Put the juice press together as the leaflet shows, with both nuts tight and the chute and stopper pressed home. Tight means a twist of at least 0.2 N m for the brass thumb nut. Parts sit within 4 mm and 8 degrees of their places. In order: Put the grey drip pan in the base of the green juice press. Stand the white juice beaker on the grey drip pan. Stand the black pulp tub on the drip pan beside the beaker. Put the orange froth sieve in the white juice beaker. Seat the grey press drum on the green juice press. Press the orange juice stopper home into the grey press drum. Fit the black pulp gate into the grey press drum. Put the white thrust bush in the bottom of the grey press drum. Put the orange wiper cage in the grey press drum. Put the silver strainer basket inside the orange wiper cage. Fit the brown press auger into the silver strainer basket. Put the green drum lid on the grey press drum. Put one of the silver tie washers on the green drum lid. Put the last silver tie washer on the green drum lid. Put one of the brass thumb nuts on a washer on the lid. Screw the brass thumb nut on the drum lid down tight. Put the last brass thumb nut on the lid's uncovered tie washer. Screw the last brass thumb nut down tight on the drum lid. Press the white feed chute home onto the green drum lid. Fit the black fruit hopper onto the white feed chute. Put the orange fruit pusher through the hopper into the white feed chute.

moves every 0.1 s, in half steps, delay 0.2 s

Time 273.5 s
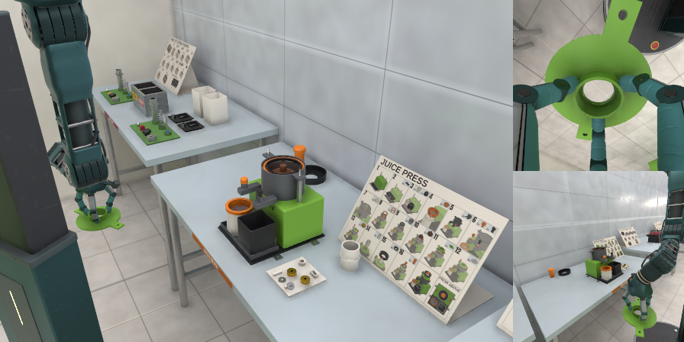C528 R368690548499600500427499431055t500464652i531518652m469518652e393620483

R599440518501514498500i485493495m515494495
R602438520501514498500i485493495m515494495
R602440522501514498500i485493495m515494495
R602440526501514498500i485493495m515494495
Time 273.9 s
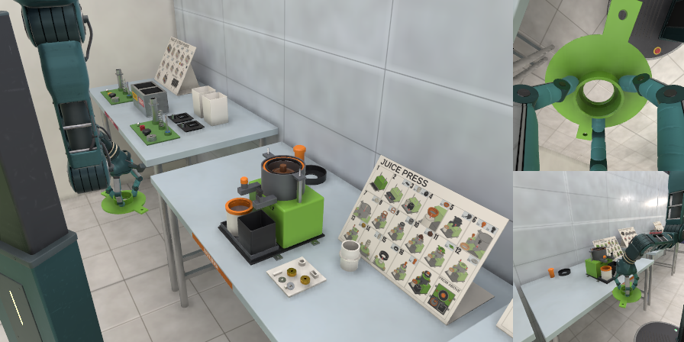C528 R390677552499600500421499439055t500464652i531518652m469518652e396620478

R600442530501514498500i485493495m515494495
R602446531499512497500i485493495m515494495
R604448531499512497500i485493495m515494495
R607450530501512498500i485493495m515494495
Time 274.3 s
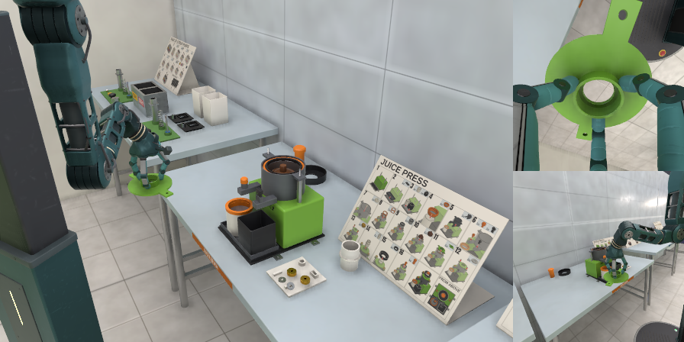C528 R412665557499600500415499448055t500464652i531518652m469518652e395620484

R608452527501510498500i485493495m515494495
R608456522500510500500i485493495m515494495
R610458519500510500500i485493495m515494495
R613458516501510498500i485493495m515494495
